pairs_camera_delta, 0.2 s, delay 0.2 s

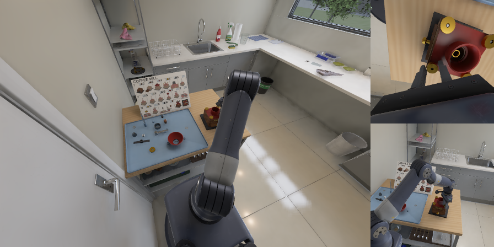R 276 -64 895, 1 65 76, -75 -50 43, 32. Base. Camera 748, 0 -64 -76

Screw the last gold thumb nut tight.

position x=+0 y=+0 z=-1 rotation rx=+0.0 ry=+32.6 rz=+38.7 grip=-19 | base forward=+0 left=+0 turn_left=+0.0
